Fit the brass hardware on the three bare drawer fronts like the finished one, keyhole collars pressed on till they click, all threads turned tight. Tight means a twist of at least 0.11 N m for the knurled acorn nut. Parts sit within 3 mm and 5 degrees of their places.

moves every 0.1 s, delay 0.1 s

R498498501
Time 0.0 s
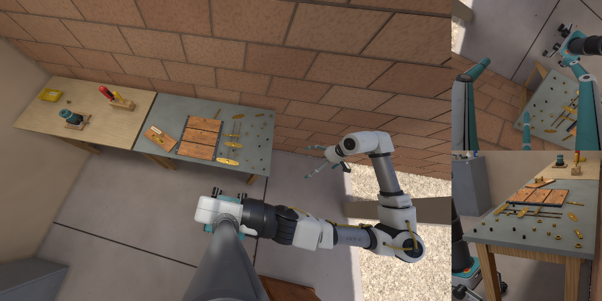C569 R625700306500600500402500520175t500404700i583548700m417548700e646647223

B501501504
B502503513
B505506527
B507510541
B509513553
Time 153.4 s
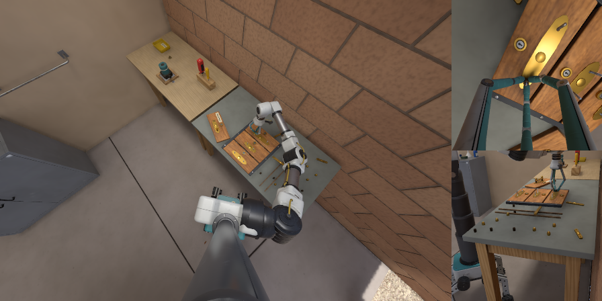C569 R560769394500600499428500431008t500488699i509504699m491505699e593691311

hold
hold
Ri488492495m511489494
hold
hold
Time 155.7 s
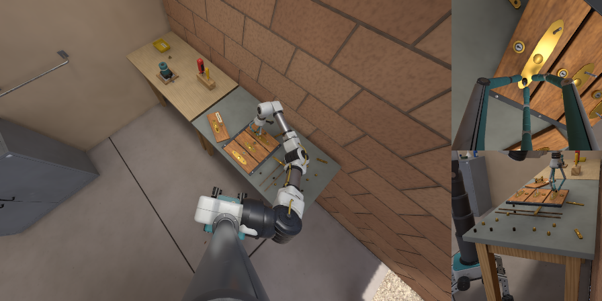C569 R562764390500600500428500431025t500481700i517509700m483509700e598690308

R536476443500500501500
R542481434
R545485429
R546490427
R546494427
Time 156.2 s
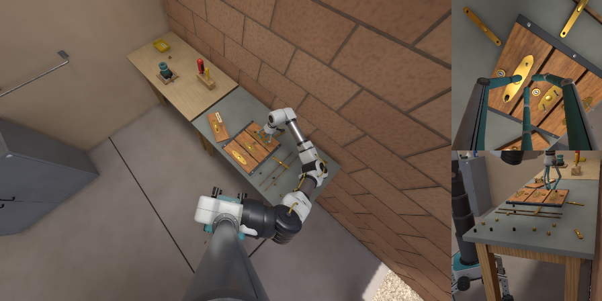C569 R577758368500600501428500431025t500481700i517509700m483509700e619691289

R546497427
R546499427
R546500427
R546502427499501500500
R546503427
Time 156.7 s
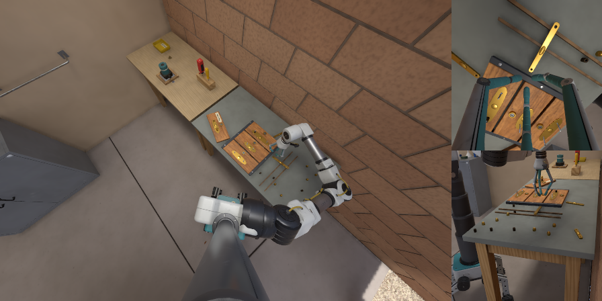C569 R595758341500600500428500431025t500481700i517509700m483509700e636685262

R546504427
R546506427
R546506428
R546507428
R545508428
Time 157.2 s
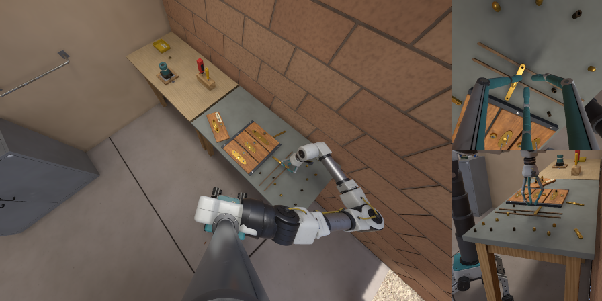C569 R613761314500600500427500432025t500481700i517509700m483509700e645667234

R546510428
R545510430
R542511435
R536510443
R529509454
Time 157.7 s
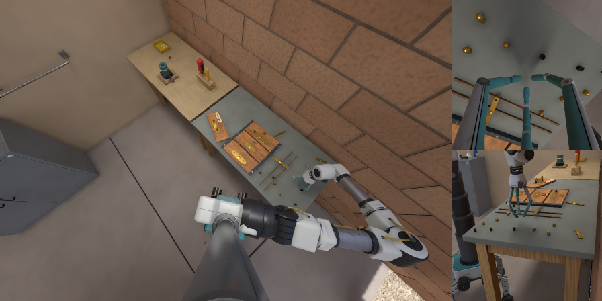C569 R630765289499600500427499431025t500481700i517509700m483509700e645642217

R522508465
R515507477
R508506485
hold
hold
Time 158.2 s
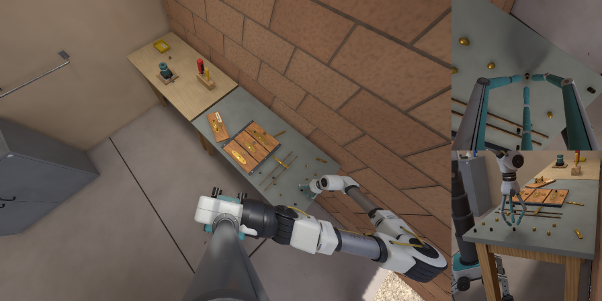C569 R636768280499600500427499432025t500481700i517509700m483509700e643635214

R499500498
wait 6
R498499500
hold
hold
R498503501500501499500
R498507501
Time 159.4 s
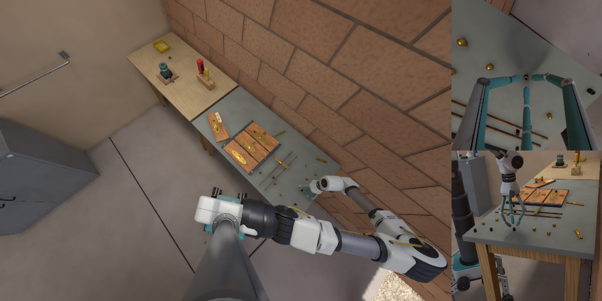C569 R636769280500600500427499432025t500481700i517509700m483509700e643636214

R498512501
R499514500
R499513500
R499511500
R498507500
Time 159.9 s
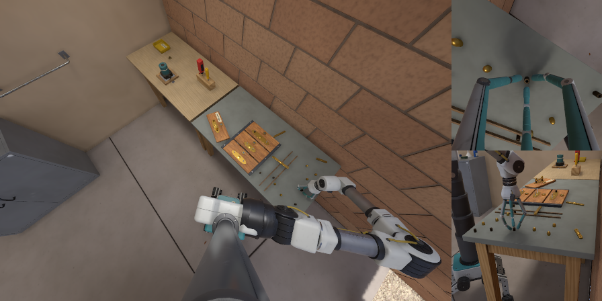C569 R636774280500600499426500432025t500481700i517509700m483509700e644640216

R498504500
R499502499
hold
hold
hold
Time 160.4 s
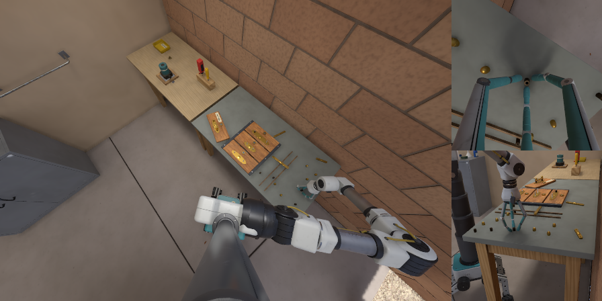C569 R636775280500600499427500432025t500481700i517509700m483509700e644641216

hold
Rt500505500i495498500m505497500
hold
Rt500505500i496497500m505497500
Rt500505500i496497500m505497500
Rt500505500i496497500m505497500
Rt500501500i495497500m501500500
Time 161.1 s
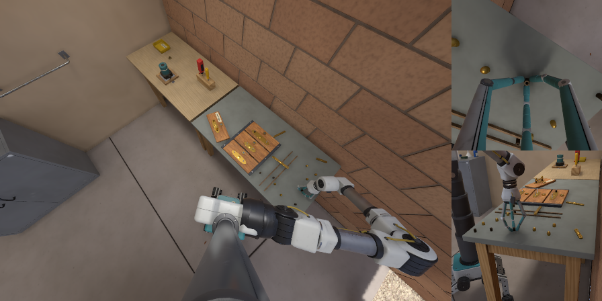C569 R636775280500600500427500432011t500488700i511506700m490506700e644641216

Rt500504498i495497497m506497497
Rt500508497i490495496m511494495
Rt500510496i489494495m514492494
Rt500507497i491495496m511494495
Ri490495496
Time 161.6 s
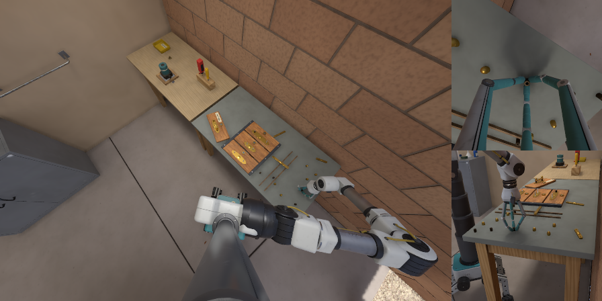C569 R636775280500600500427500432009t500490699i510505699m491505700e644641216

Rm511493496
Rt500507498m511493496
Ri489495496
Rt500508498m512493495
hold
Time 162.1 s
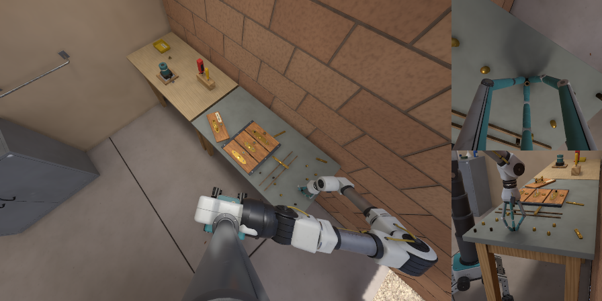C569 R636775280500600500427500432009t500490699i510505699m491505700e644641216

hold
R495494505t500508497i488494495m513492494
R491489512
R484484524t500509497m514492494
R477482535i487494495
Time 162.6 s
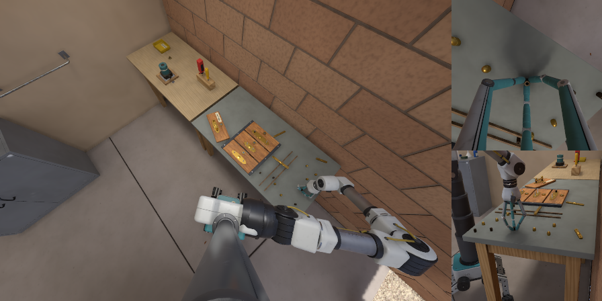C569 R635774282500600500427500432008t500490699i510506699m491505699e644641217

R468482550i487493495
R462481562
R456482571
R454482575i486493495m515491494
R453483576e495564556
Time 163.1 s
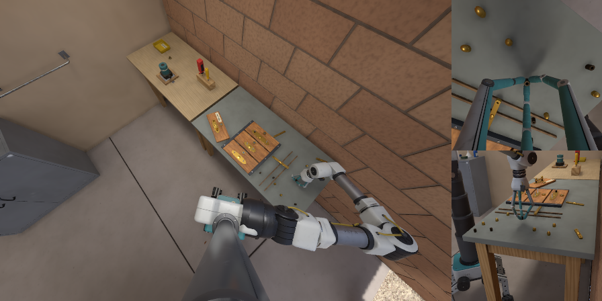C569 R623768302500600499427500432008t500490699i510505699m491505699e646660227

R453484576e489561563
R453485576501499499500e484554569
R453486577
R453487577
R453488577
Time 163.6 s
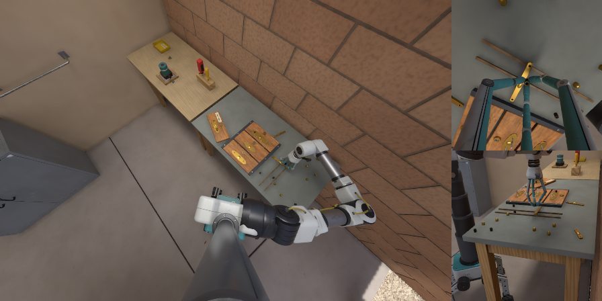C569 R606762331500600500427500432008t500490699i509505699m491505699e639682253

R452489576
R453491575
R456492569
R461494560
R469497548
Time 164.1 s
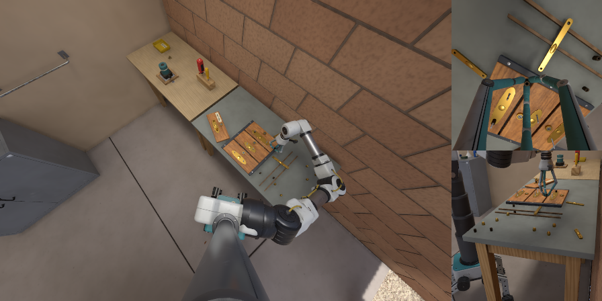C569 R590759357500600500427500432008t500490699i509505699m490505699e628690276

R476499536
R484501524
R490502515i486494495
hold
hold
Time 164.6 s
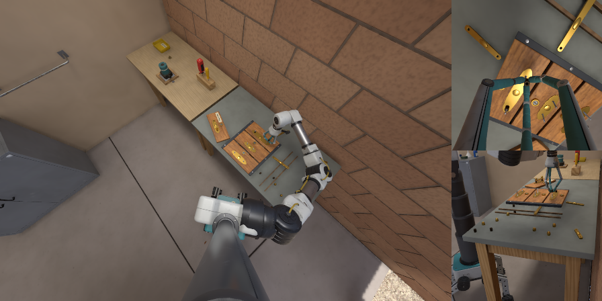C569 R582760371500600500427500432008t500490699i509505699m490505699e618691290

R498499500
hold
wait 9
R500499499500499500500
R500500498
R500502498499499500500
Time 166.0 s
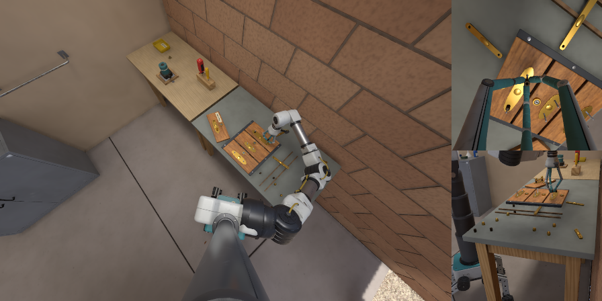C569 R581760372500600500427500431008t500490699i509506699m490505699e618691290

R500504498
R499506499
R499507499
R499507499
R499507499
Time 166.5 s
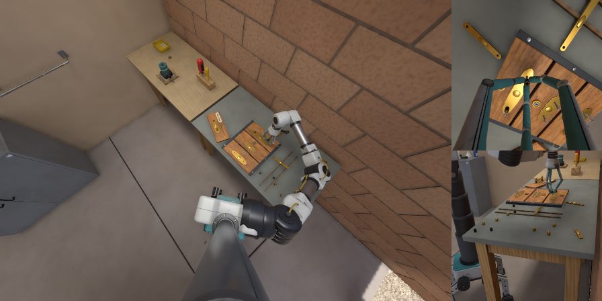C569 R582762371500600499428500431008t500490699i509506699m490505699e618691290

R499507499
R499508499
R499507499
R499507499
R499506499
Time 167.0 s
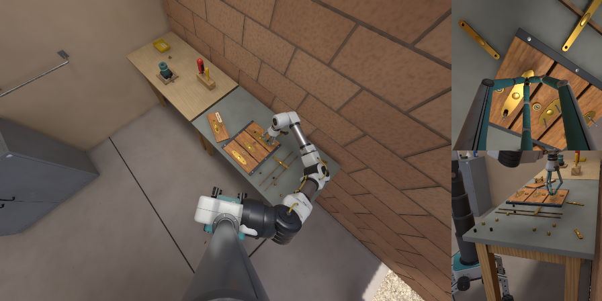C569 R582765371500600499428500431008t500490699i509506699m490505700e617693290

R499507499t499509497m516492493
R499507499
R499507499
R499506499
R499505499
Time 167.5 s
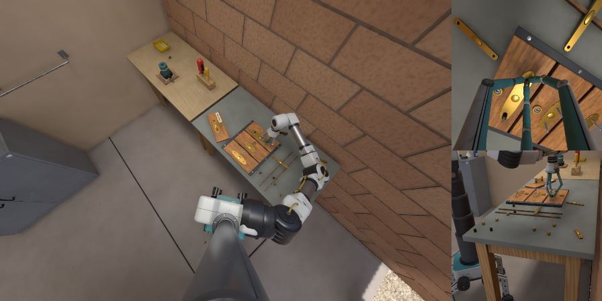C569 R582768371500600499428500431008t500490699i509506699m490505699e617694290

hold
hold
hold
hold
Rt499506498i491495496m511495496
Rt500502500i497499499m503498499
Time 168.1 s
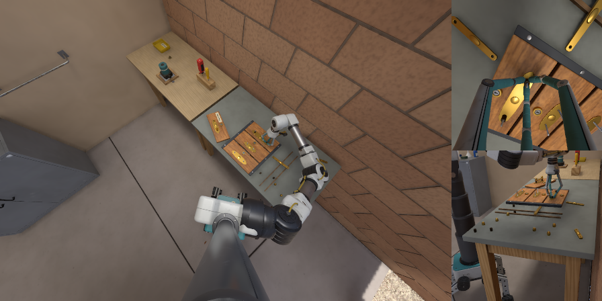C569 R582770371500600499428500431008t500490699i509506699m490505699e617694289

Rt500499500i501500500m499500500
Rt500499500i501501500m499500500
Rt500498500i502501500m499501500
Rt500498500i502501500m498501500
Rt500496500i503502500m497502500
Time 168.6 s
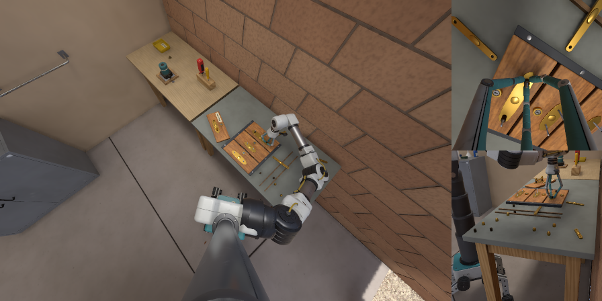C569 R582770371500600499428500431013t500487699i511507699m488506700e617694289

Ri503502500
hold
Rt500499500
Rt500499500
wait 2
R500495493t500498500i502501500m498502499
R502492485
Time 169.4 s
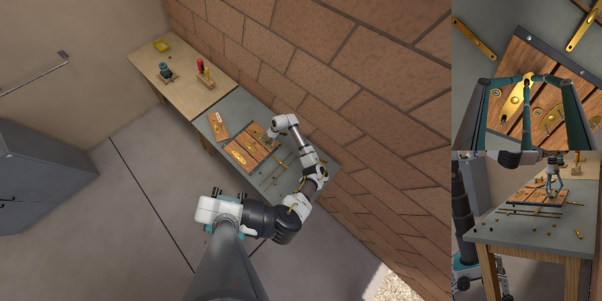C569 R582770371500600499428500431021t500483699i515509699m485508700e617694289

R506489470t500498500
R509489456
R513489439
R515491425
R517492416
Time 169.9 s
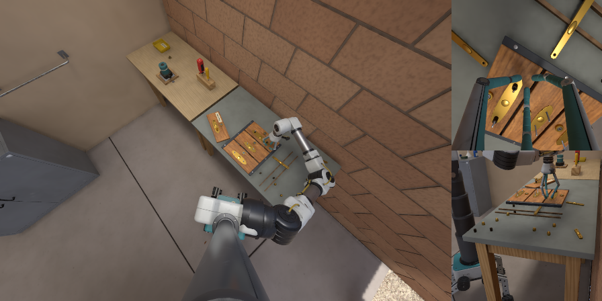C569 R585766357501600500428500431026t500480699i516510700m483510699e627693276

R518493411
R518495410
R518496410499501501500
R517497410
R517497410
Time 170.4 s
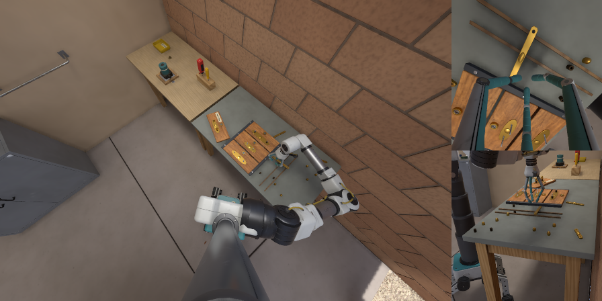C569 R592765325500600500427500431026t500480699i516510700m483510699e641682247

R517497410
R517498410
R518498410
R517499410
R518499411
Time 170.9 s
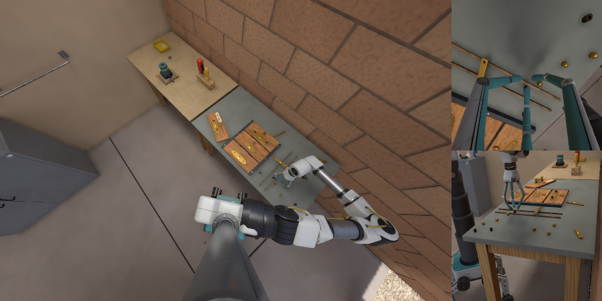C569 R600765292500600500427500432026t500480699i516510700m483510699e646654223

R517500411
R518501411e481415468
R517502412e478426474
R516503418
R513503428
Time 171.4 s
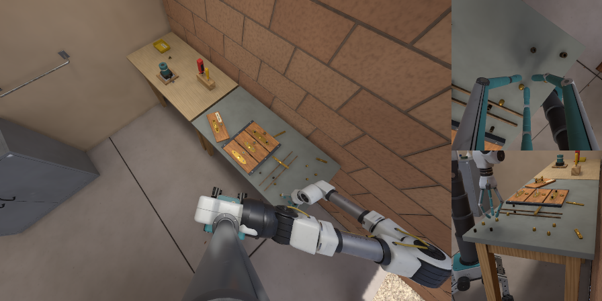C569 R607766259500600500427500431026t500480699i516510700m483510699e640623211

R510504443
R508504456
R505505470
R503504481
hold
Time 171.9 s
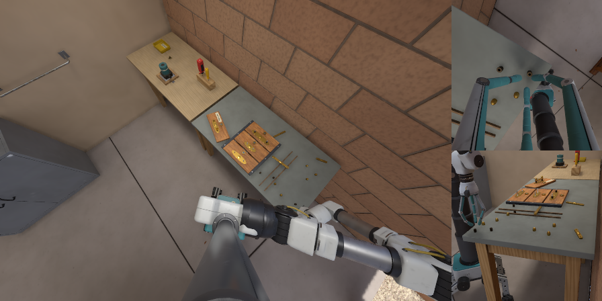C569 R612768239500600500427500432026t500480699i516510700m483510699e636615208

hold
hold
R498500499
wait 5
R498500501
hold
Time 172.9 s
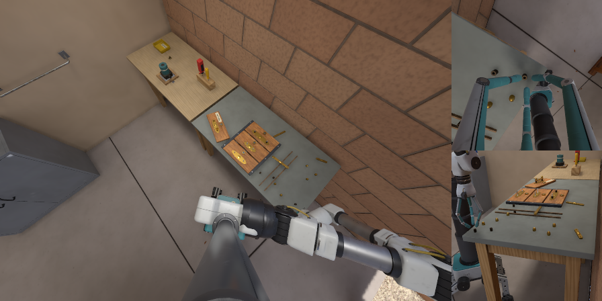C569 R612768238500600499427499431026t500480699i516510700m483510699e636615208

hold
hold
R500503502500501500500
R501508503
R502512504501501499500
R501514503
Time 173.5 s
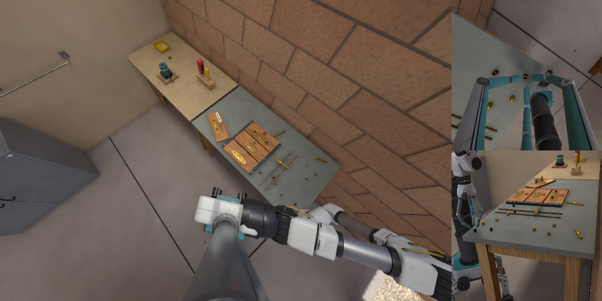C569 R612770238500600499427499432026t500480699i516510700m483510699e637617208

R500513502
R499511500
R499508500
R499506500
hold
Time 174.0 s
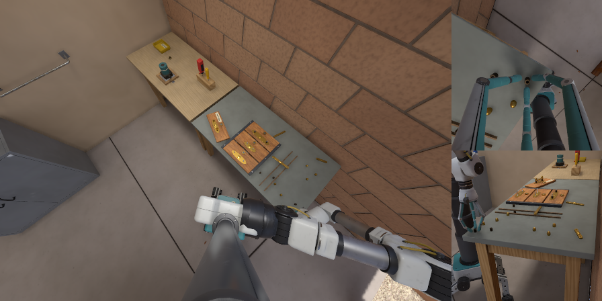C569 R613775239500600500427500432026t500480699i516510700m483510699e639622209

hold
hold
hold
Rt500505500i496497500m503498500
hold
Rt500505500i496497500m503498500
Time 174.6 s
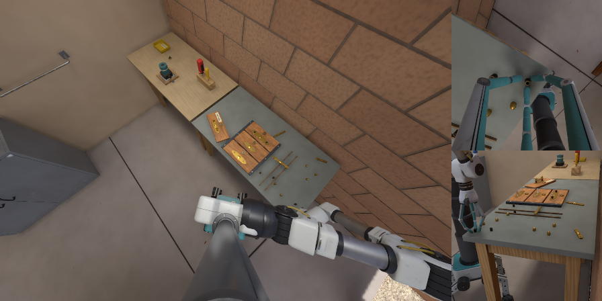C569 R613775239500600500427501432019t500485699i514508700m485509699e639623209

Rt500505500i496498500m503498500
Rt500505500i496498500m503498500
Rt500505500i495498500m503498500
Rt500499500i499500500m503498500
Rt500503499i495497498m504498499
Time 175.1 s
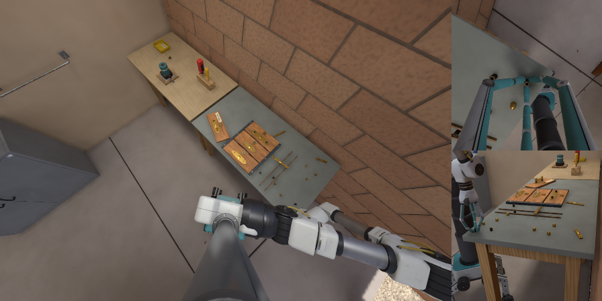C569 R613775239500600500427501432011t500490700i510506700m488507700e639623209

Rt500507497i490494495m510495496
Rt500512496i486492494m513493495
Rm514493494
Ri488493495
Rt500509497m514492494
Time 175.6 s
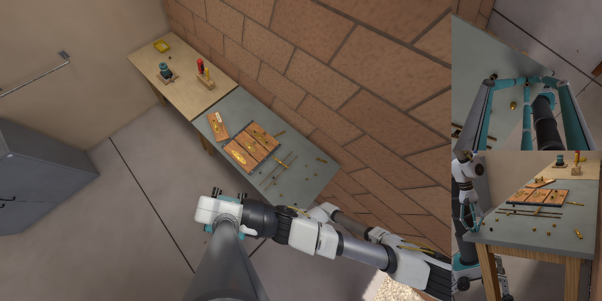C569 R613775239500600500427501432008t500491699i508505699m489507699e639623209

hold
hold
R495495505
R492490513
R487486526
R481484539
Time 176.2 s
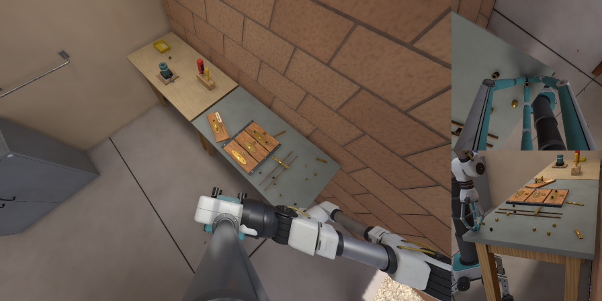C569 R612773242501600500426501432008t500491699i508505699m489507699e639622209

R474483554
R468482566i487494495m513491494
R463482575
R461482578
R460483579
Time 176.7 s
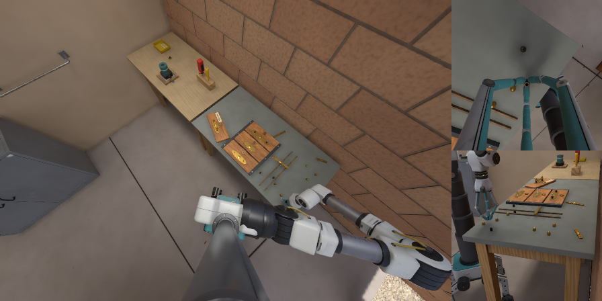C569 R601767266500600500426500432008t500491699i508504699m488506699e644637214

R460484580500500500500
R459485580
R458486580i488495496
R457487579
R456487578
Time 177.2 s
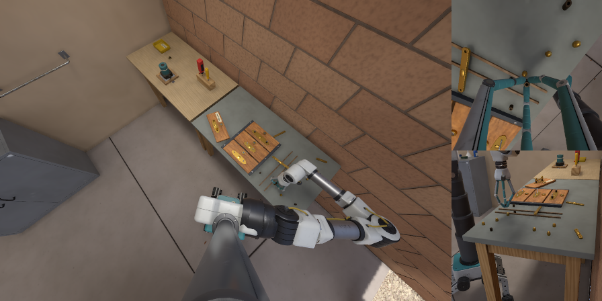C569 R585762296500600500426500432008t500491699i508504699m488506699e645670234

R456488578
R455488578
R454489578e465540580
R453490577501499500500i487496495m514492494
R453491576
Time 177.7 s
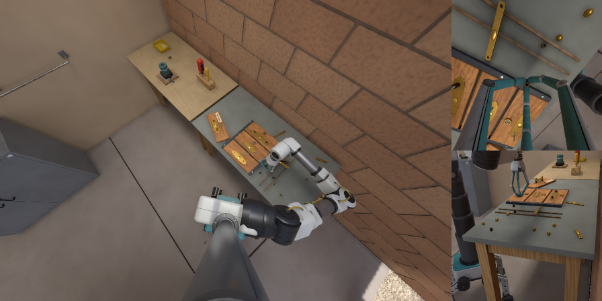C569 R569759325500600499426500432008t500492699i508505699m488506699e633691265

R452493576
R452494576
R452496574
R455498568
R460500559
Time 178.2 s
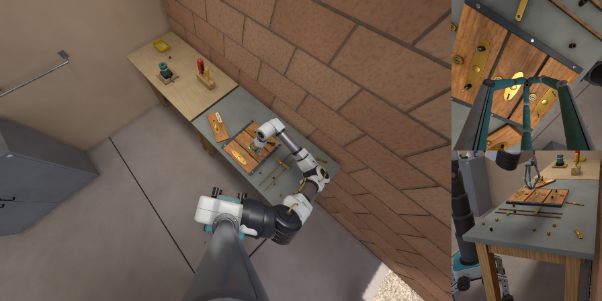C569 R552757353500600499427499432008t500492699i507505699m488506699e614696292

R468504546t499508497i488495495m515493494
R476506534
R484507522
R491506513
R495504506
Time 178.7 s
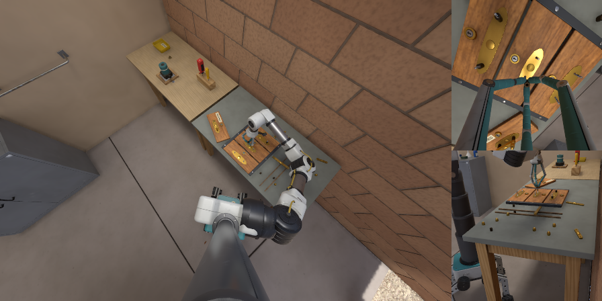C569 R544759366500600499427500432008t500492698i507505699m488507699e604696301

hold
hold
hold
hold
Rt499507498m516493494
hold
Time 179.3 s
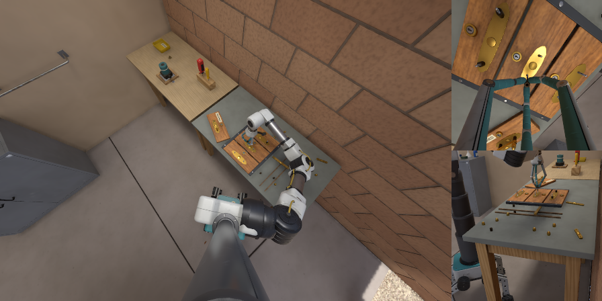C569 R543760368500600500427500432008t500492699i508505699m488507699e603696302

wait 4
R499499498
Rt499507497i489495495m516492493
hold
R499498499
hold
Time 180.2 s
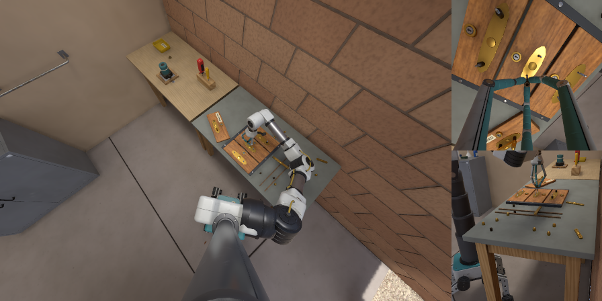C569 R543760367500600500427500432008t500492698i508505699m489507699e603696302

hold
R500499499
R501500499499499500500
R502502498
R501504499
R500505499t499507498i488496496
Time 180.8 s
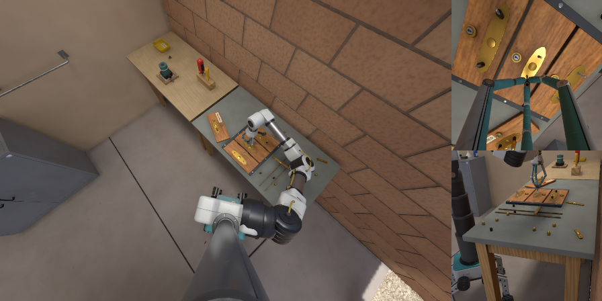C569 R544760367500600499427500431008t500492698i508505699m489507699e603696302

R499506499
R499507499
R499507499
R499507499
R499507499
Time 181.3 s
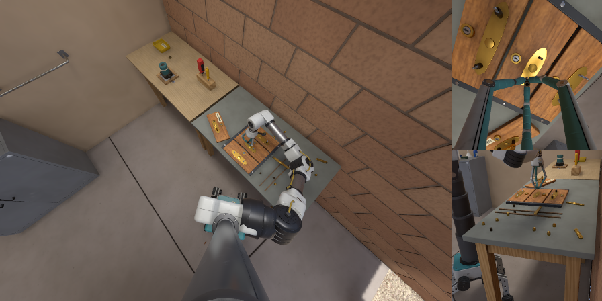C569 R544763367500600499428499431008t500492699i508505699m489507699e603697301

R499508499
R499508499
R499507499
R499507499t499504499i492499498m510494496
R499507499
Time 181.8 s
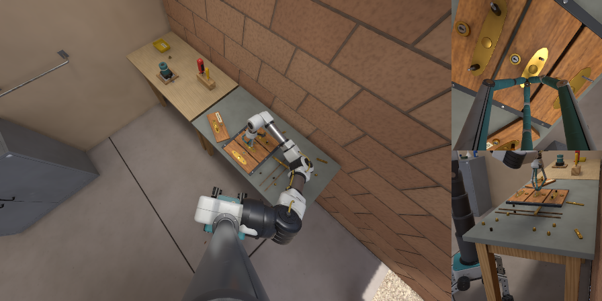C569 R544766367500600499428499431008t500492699i508505699m489507699e602698301

R499507499m512493495
R499506499m513493495
R499505499
hold
hold
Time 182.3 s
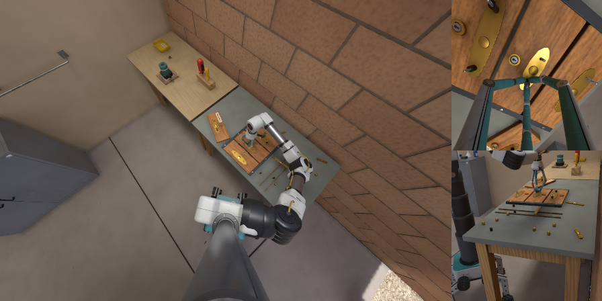C569 R544769367500600499428499431008t500491699i508506699m489507699e602699300

hold
hold
Rt500503499i494498498m509495496
Rt500501500i498500500m503499499
Rt500499500i501500500m499500500
Rt500498500i501501500m499501500
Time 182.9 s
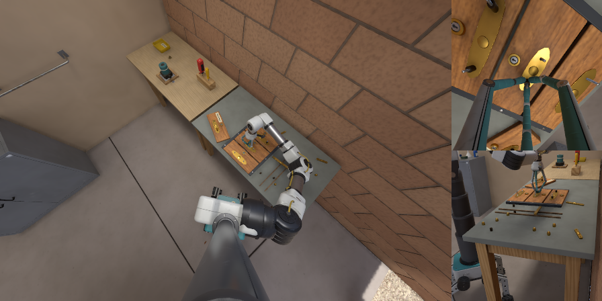C569 R544770367500600499428499431010t500491699i509506700m488507699e602699300

Rt500498500i502501500m499501500
Rt500497500i502502500m498501500
Rt500496500i503502500m497502500
Rt500495500i504502500m498501500
hold
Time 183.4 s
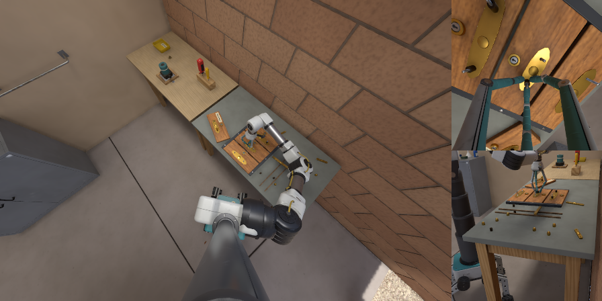C569 R544770367500600499428499431018t500486699i512508700m484509699e602699300

Rm501499500
Rt500499500i501500500
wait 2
R499491498500498500500t500498501i502501500m498501501
R500482496500496500500
R504471486500493500500t500498500
